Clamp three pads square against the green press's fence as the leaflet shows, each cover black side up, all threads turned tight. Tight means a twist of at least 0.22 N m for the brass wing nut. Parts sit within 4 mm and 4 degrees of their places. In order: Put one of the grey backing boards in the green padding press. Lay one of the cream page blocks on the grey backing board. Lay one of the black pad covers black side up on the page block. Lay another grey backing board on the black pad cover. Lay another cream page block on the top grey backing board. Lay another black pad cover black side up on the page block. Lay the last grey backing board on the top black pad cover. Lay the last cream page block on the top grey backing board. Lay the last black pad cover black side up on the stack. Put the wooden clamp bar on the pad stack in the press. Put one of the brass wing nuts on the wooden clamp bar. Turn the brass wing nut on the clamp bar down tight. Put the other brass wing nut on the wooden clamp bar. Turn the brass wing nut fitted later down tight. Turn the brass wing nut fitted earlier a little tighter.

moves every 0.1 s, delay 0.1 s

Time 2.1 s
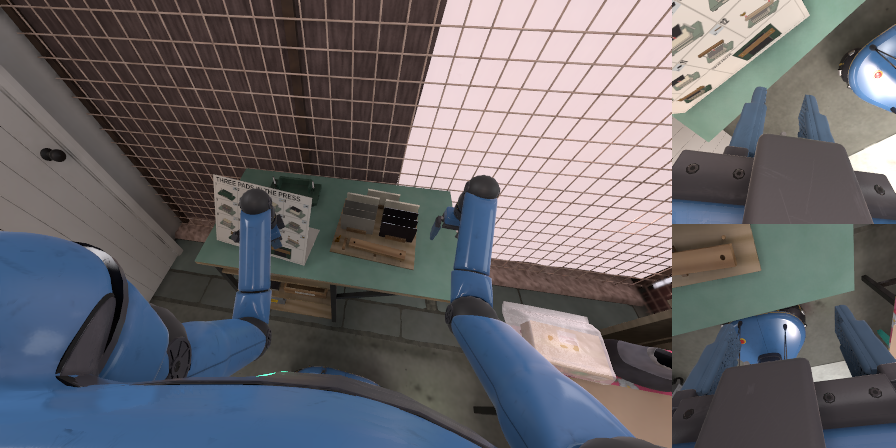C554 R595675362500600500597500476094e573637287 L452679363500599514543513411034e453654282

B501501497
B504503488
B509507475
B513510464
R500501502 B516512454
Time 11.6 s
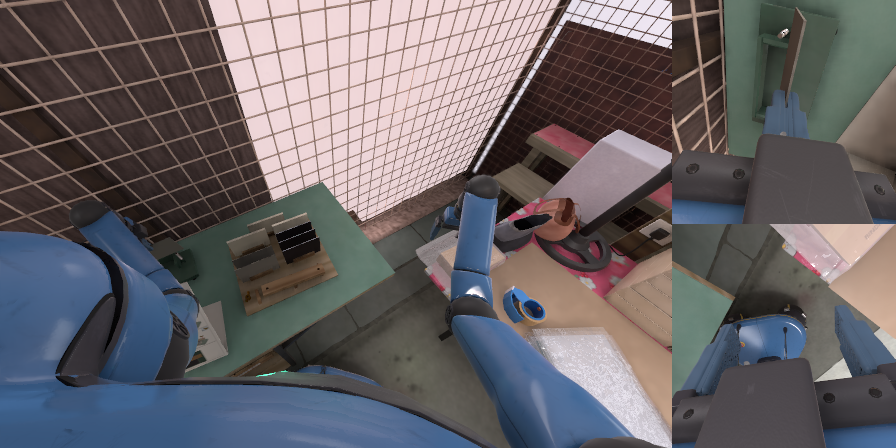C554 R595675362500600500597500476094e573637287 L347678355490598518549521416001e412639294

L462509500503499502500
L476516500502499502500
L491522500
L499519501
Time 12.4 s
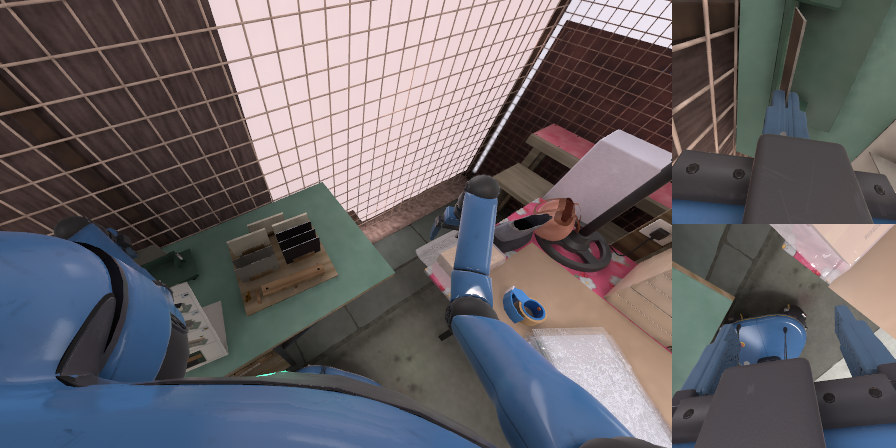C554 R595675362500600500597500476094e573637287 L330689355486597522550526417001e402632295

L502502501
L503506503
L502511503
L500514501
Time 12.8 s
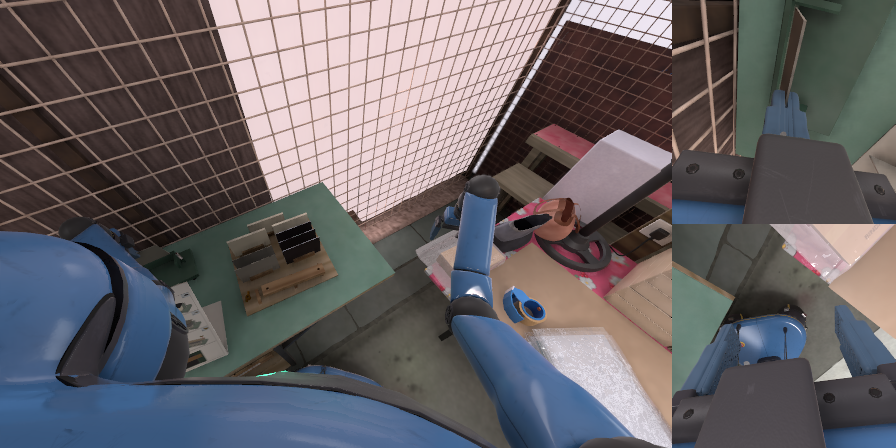C554 R595675362500600500597500476094e574637287 L330691356486597522550526417001e403633295

L499515501
L499515501
L500514501
L500513500
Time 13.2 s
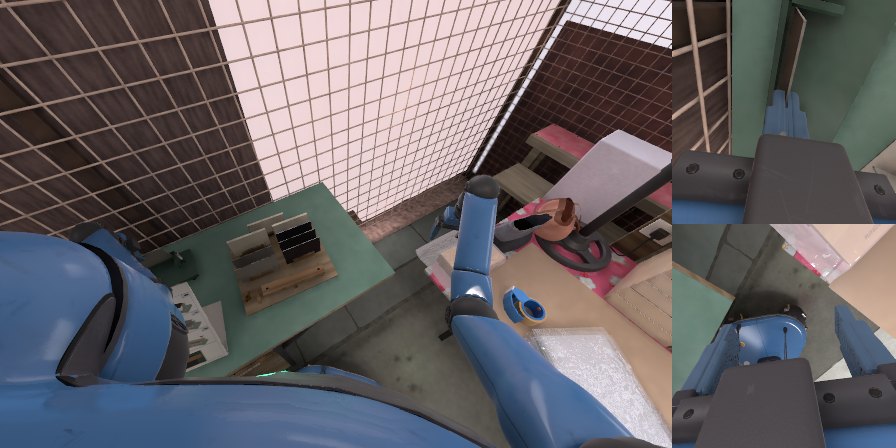C554 R595675362500600500597500476094e574637287 L330698356486597522550526417001e402632296

L500509500
L500505500500500500540
L500501500500500499540
L500500500500500500540
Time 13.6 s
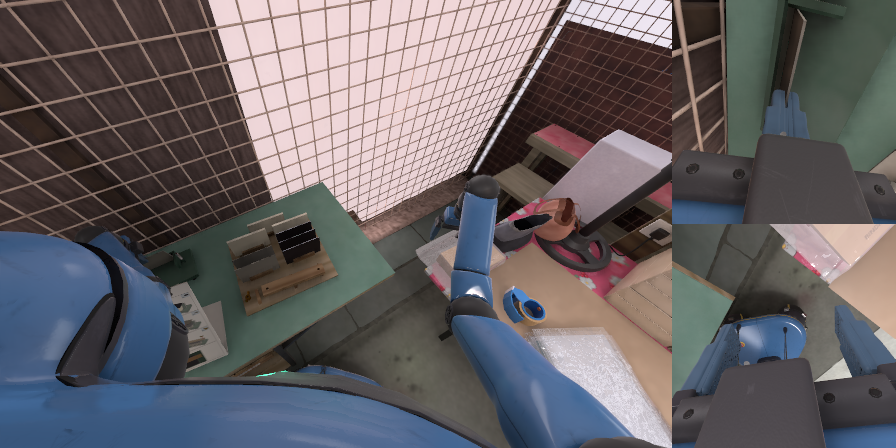C554 R595675362500600500597500476094e574637287 L330702356487597522550526417001e401631297

L500499500500500500540
L500500500500500500540
L500499500501500500540
L500500499500500500539
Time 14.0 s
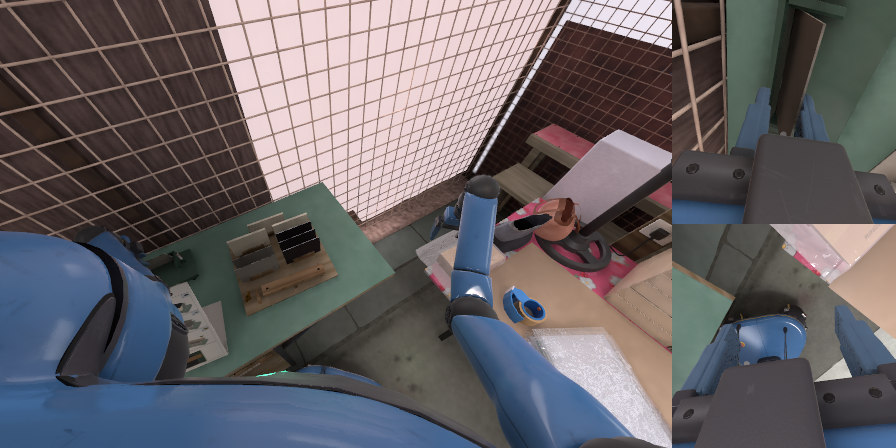C554 R595675362500600500597500476094e574637287 L330702357487597522550526417035e401630297

L500500499
hold
hold
hold
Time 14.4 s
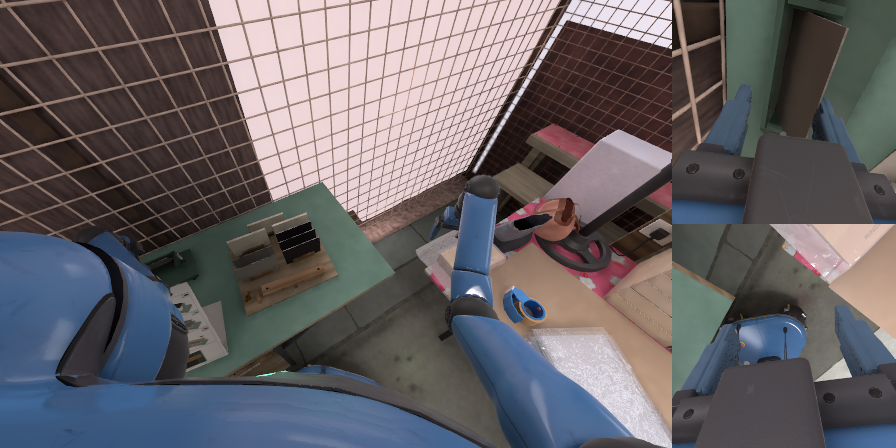C554 R595675362500600500597500476094e574637287 L330702356487597522550526417066e401631297

hold
hold
L502504497
L504508494499500499500
L506511490498500499500
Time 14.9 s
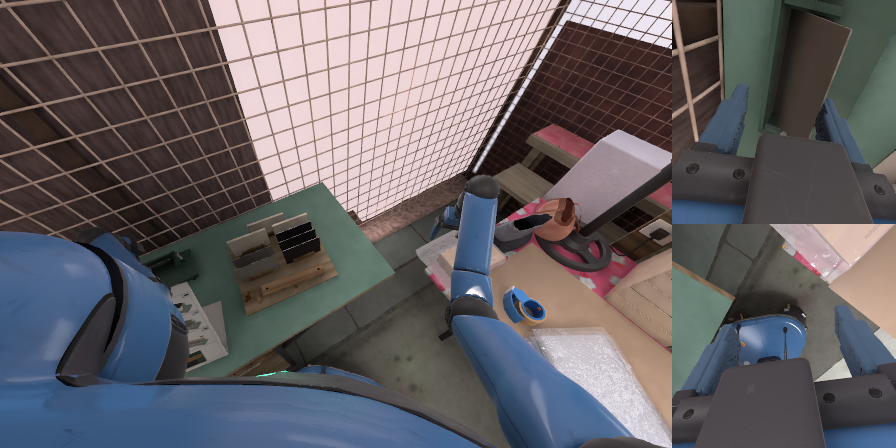C554 R595675362500600500597500476094e574637287 L331703355487597522550525417067e402631297

L507512488498500499500
L508514488498500498500
L507514489498500498500
L505514491498500499500
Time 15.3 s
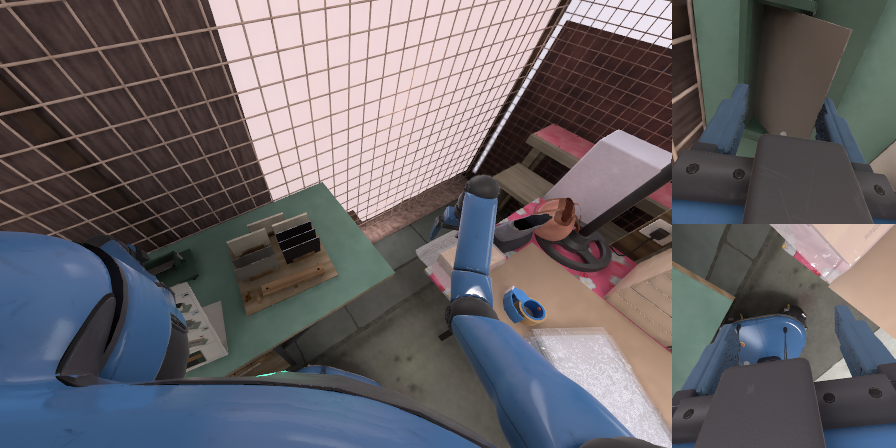C554 R595675362500600500597500476094e574637287 L333708351489598519550522417067e403633295

L504514493498500499500
L504514495498500499500
L503513495498500499500
L502510497498500499500
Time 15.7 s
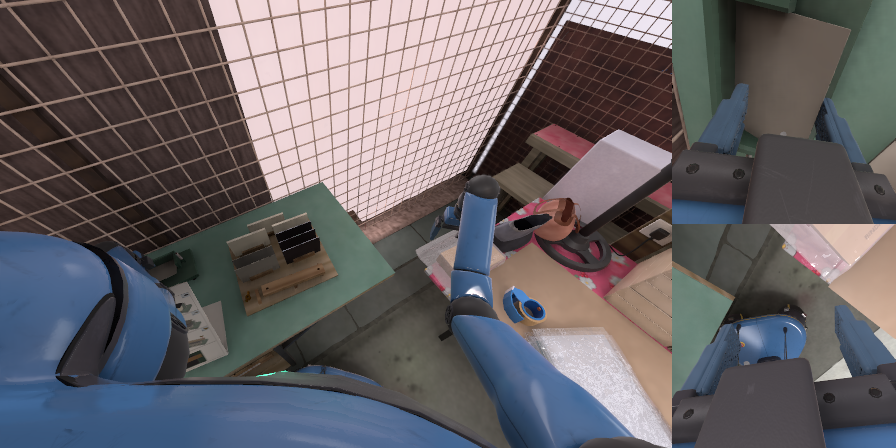C554 R595675362500600500597500476094e574637287 L336715348491598516551518416067e403634294

L501508498
L501508499
L501509498499500500500
L502506497
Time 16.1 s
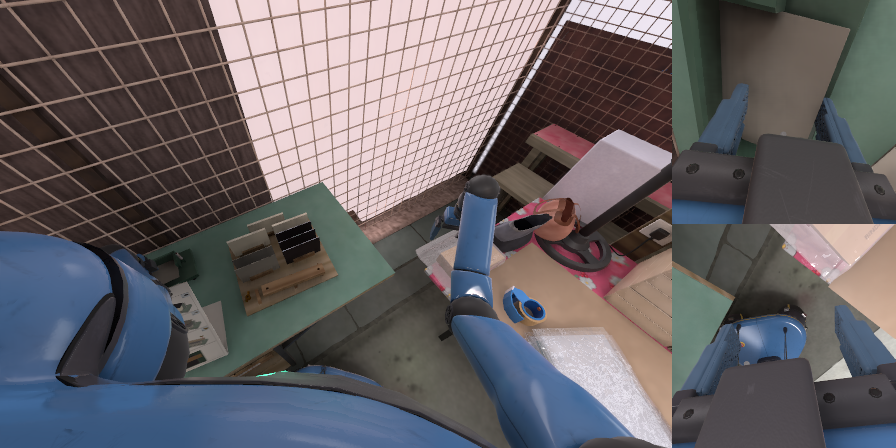C554 R595675362500600500597500476094e574637287 L336719347492599514551516416067e402632295

L503501496
hold
L501499498
hold
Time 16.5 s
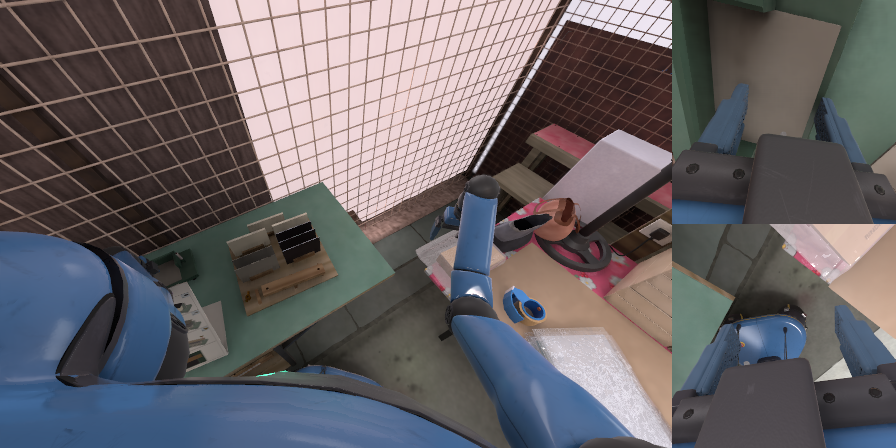C554 R595675362500600500597500476094e574637287 L337720345492599513551516415067e402633295

hold
L499495500
L499487501
L500476500
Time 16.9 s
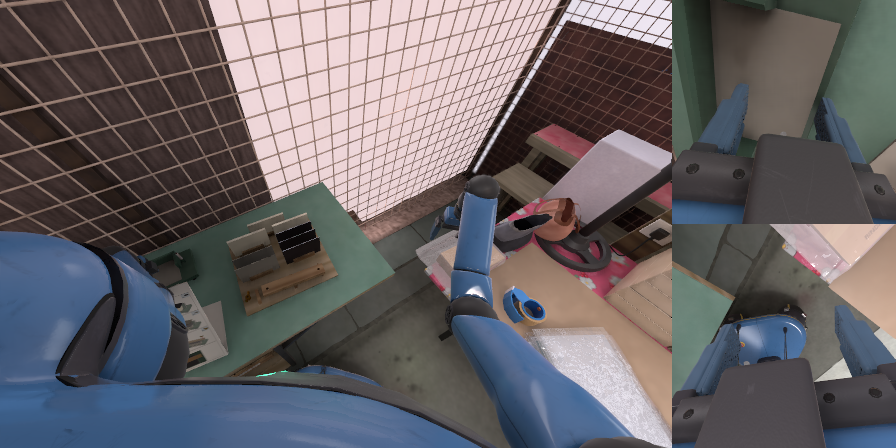C554 R595675362500600500597500476094e574637287 L337719345492599513551516415067e403633294

L501467499
L501462499
L503462501500500499474
L511469506
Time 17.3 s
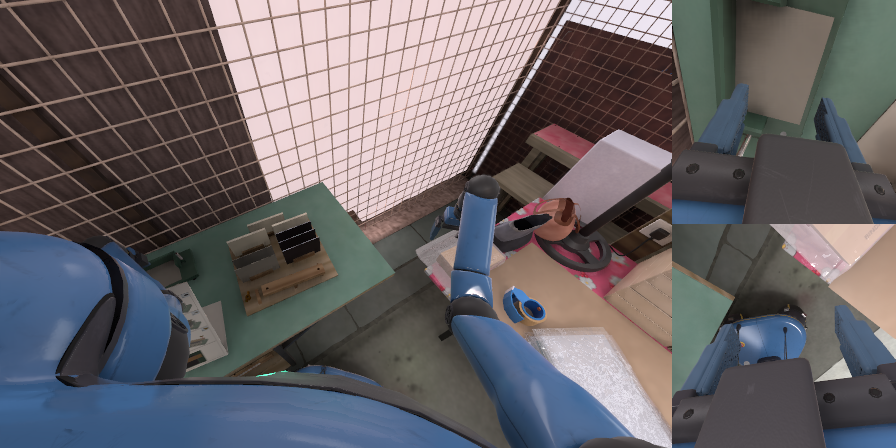C554 R595675362500600500597500476094e573637287 L337704345492599514551516415067e407637292

L522478510499501499500
L533488516498502499500
L542496521497502498500
L546499522
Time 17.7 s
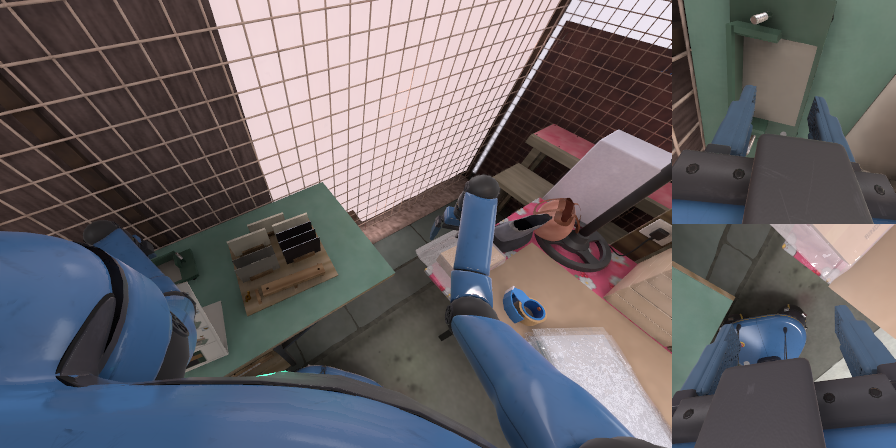C554 R595675362500600500597500476094e574637287 L349695351493599512550514414046e412640292

L547499522498501498500
L546499521498502498500
L545499521498502498500
L546499522497501498500
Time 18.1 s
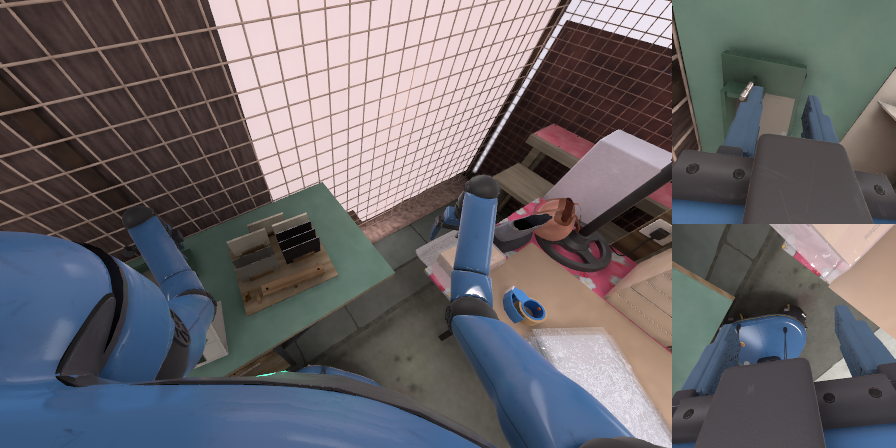C554 R595675362500600500597500476094e573637287 L369695361495600509548510413041e422644294

L546499522497501499500
L546498522498502499500
L545498522498502498500
L545499522498502498500
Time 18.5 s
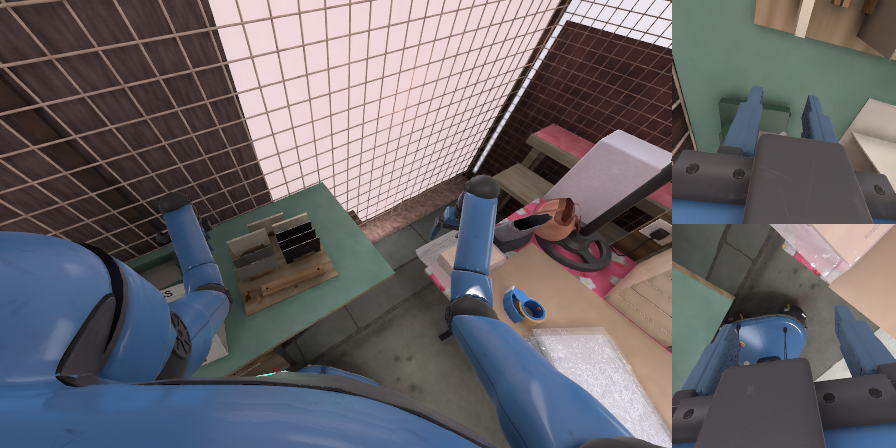C554 R595675362500600500597500476094e574637287 L387695369497600505546506412041e430645298

L545499521498502498500
L543498520498501498500
L539498519498501498500
L529499514
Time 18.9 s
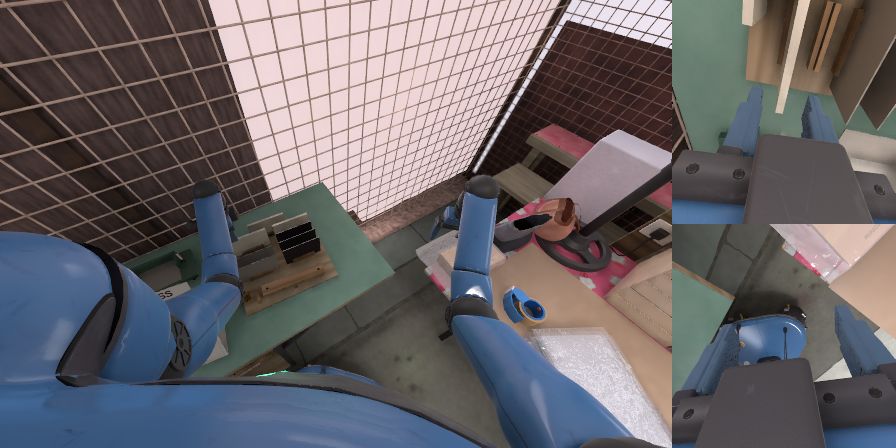C554 R595675362500600500597500476094e574637287 L409694380500600501544501410041e436644304

L518499508
L508500503
hold
L500500500500501500500
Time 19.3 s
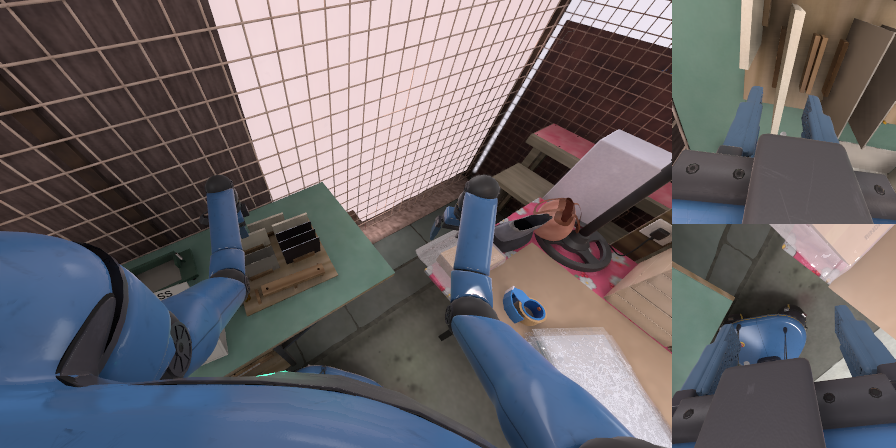C554 R595675362500600500597500476094e573637287 L416694383500600500544500410041e439642307

hold
L500500500
L500506500
L501514500
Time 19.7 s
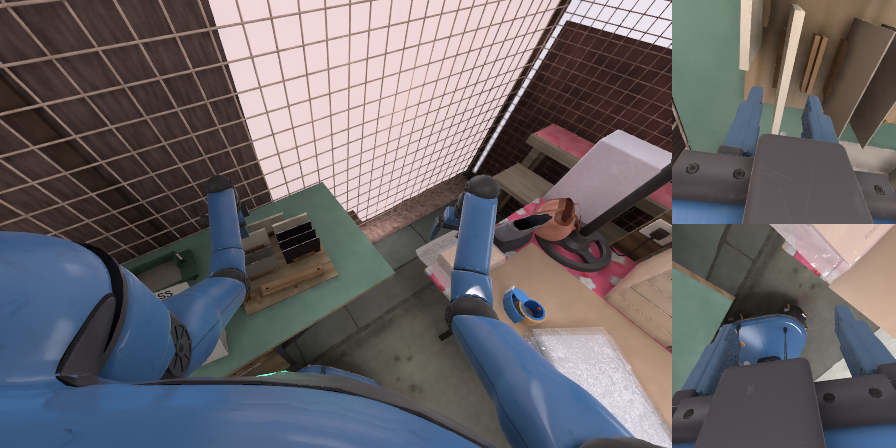C554 R595675362500600500597500476094e573637287 L416694383500600500543500410041e439642307

L501520500499500500500
L500522500
L500517500
L500511500
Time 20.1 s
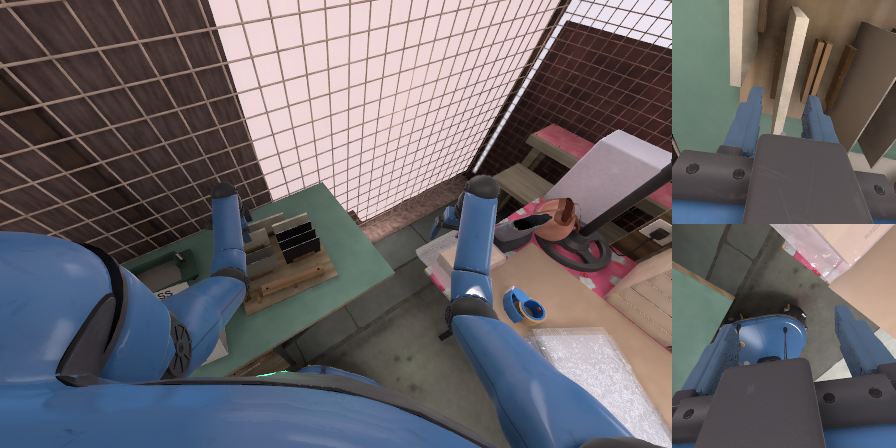C554 R595675362500600500597500476094e574637287 L417703383500600499543499410041e439642307

L500505500
L500501499
hold
L500499500500500500460
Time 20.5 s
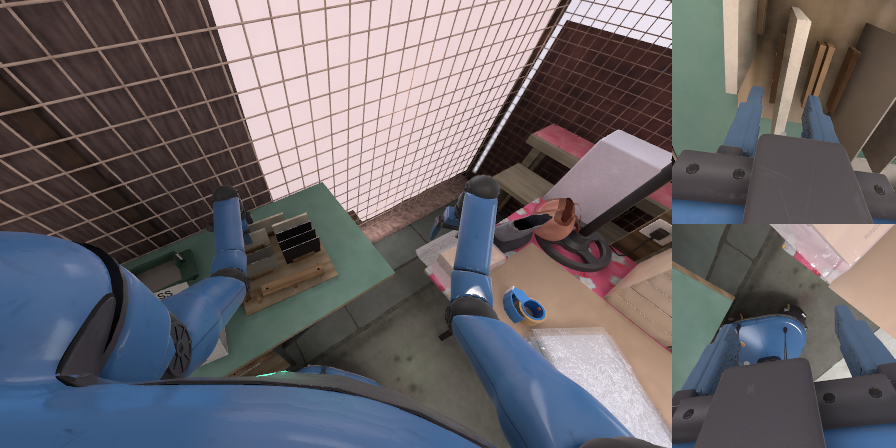C554 R595675362500600500597500476094e573637287 L417705383500600499543499410041e439642307

L500500500
hold
hold
hold
hold
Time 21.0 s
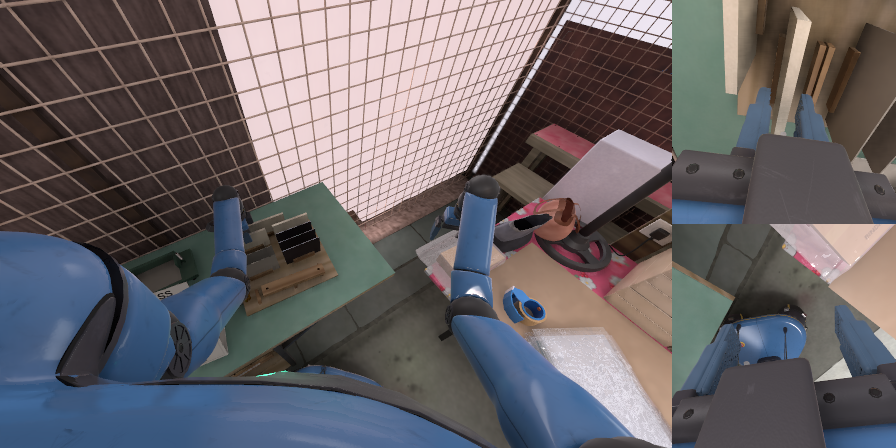C554 R595675362500600500597500476094e574637287 L417705383500600499543499410020e439642307

hold
hold
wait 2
L500493499
L500486499
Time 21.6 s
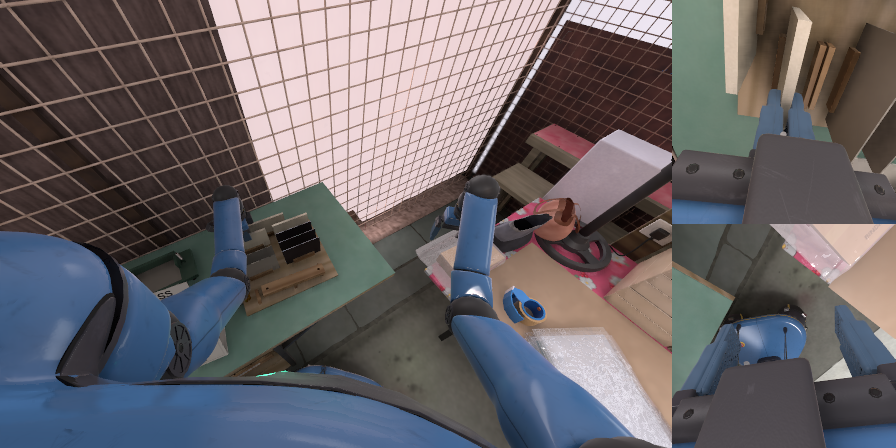C554 R595675362500600500597500476094e574637287 L417705383500600499543499410008e439642307

L500475500
L500465500
L500458499
L500457499501500500500
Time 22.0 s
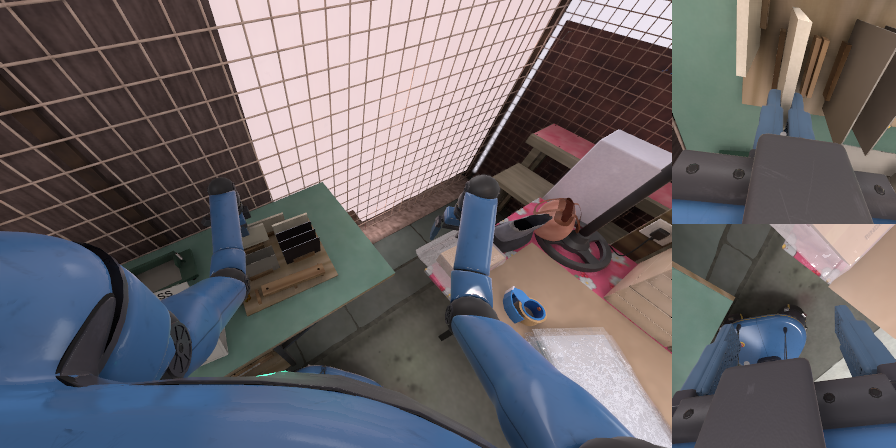C554 R595675361500600500597500476094e574637287 L417695383500600500543500410008e439642307

L499457500502500500500
L496460500503500501500
L483472496504500502500
L469486490503499502500
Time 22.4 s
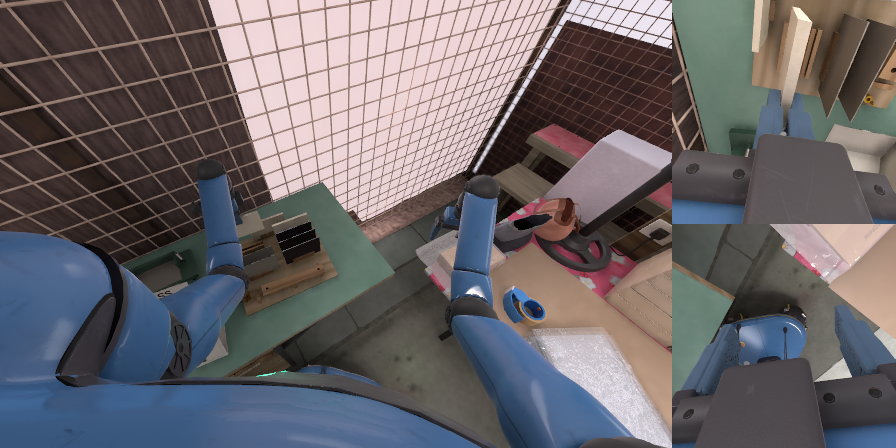C554 R595675362500600500597500476094e574637287 L416676383499600503543503410008e438641308

L458497485501498501500
L452502483
L450504482501499501500
L450504483503498502500
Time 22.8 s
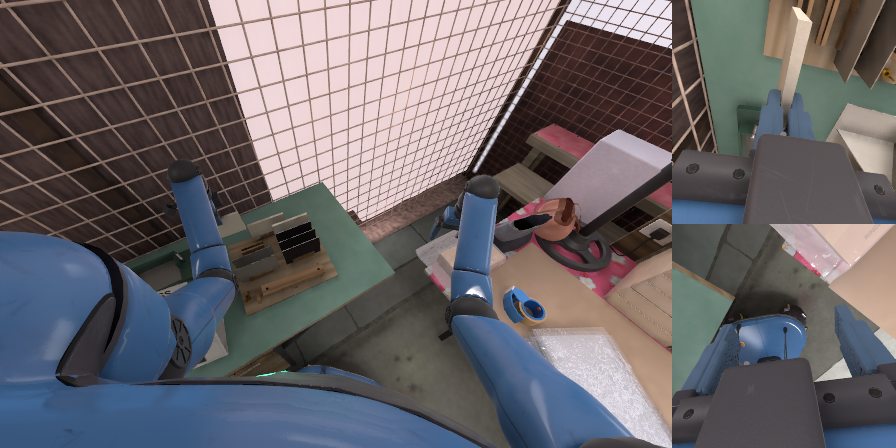C554 R595675362500600500597500476094e573637287 L398674377498600505545506411008e431641306

L451503483504498503500
L451503483504498503500
L451503483504498502500
L450503483504498502500
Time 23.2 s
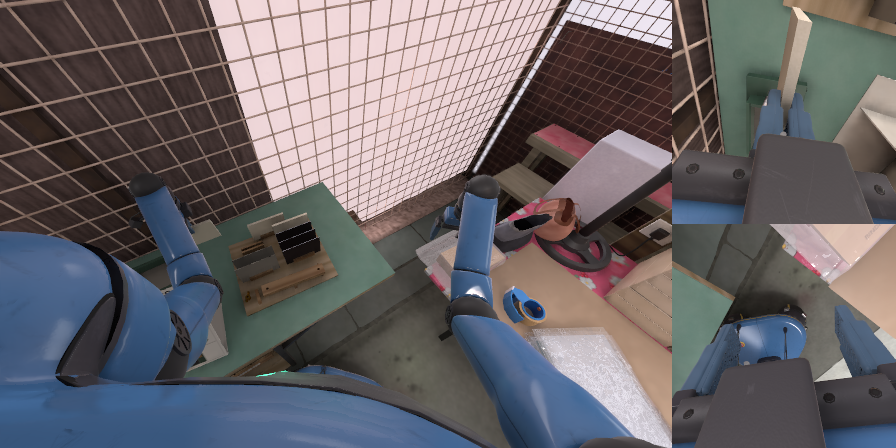C554 R595675362500600500597500476094e574637287 L376676370494599511547512412008e423641301

L450504483504499503500
L450503483504499503500
L450503483504498503500
L451503484504498503500
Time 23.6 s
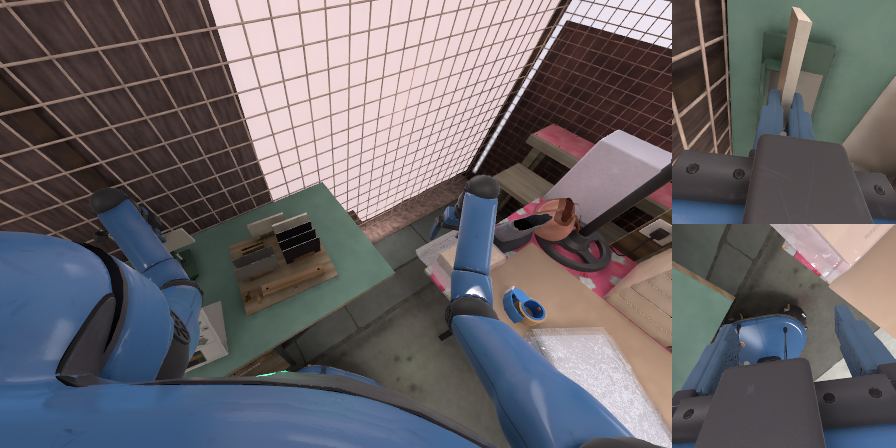C554 R595675362500600500597500476094e574637287 L354678362491598516548518414008e414638298

L455505485504498502500
L461508487504499502500
L475516491502499502500
L489521496
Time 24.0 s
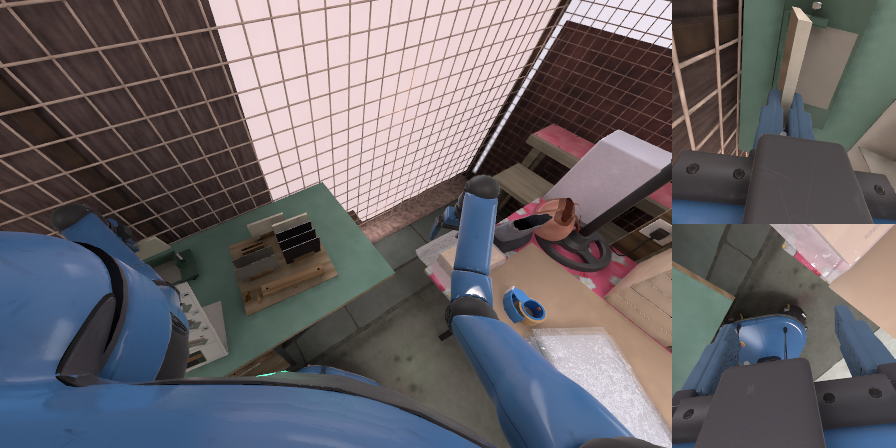C554 R595675362500600500597500476094e574637287 L334681356488597522549525417008e404634295

L497519499
L500512501
L501505500
L501501500
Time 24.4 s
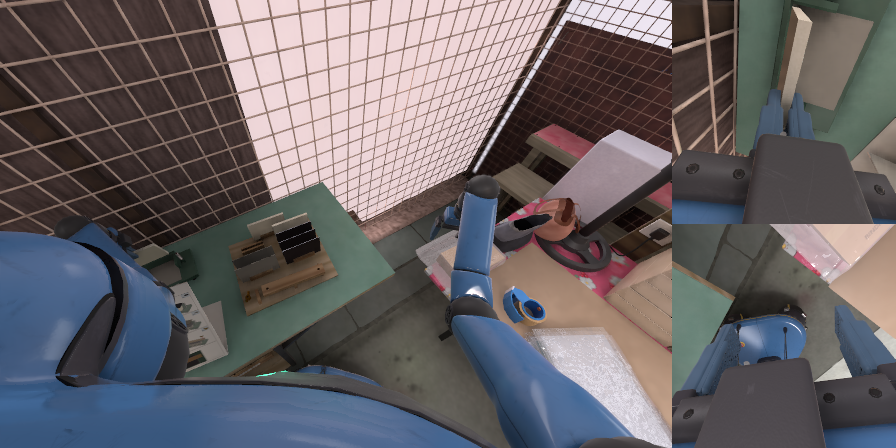C554 R595675362500600500597500476094e574637287 L331689355487597522550526417008e403633295

L501500500501500500500
hold
hold
L500505499
